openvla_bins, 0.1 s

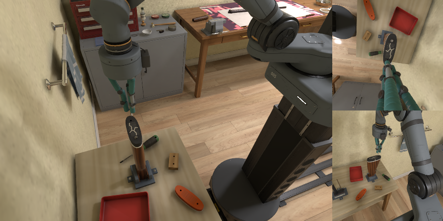R -112 -10 625, 0 70 71, -29 68 -67, 8. Base. Camera 777, 0 -70 -71

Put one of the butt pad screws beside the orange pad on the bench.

142 139 124 128 131 132 0 128 128 128
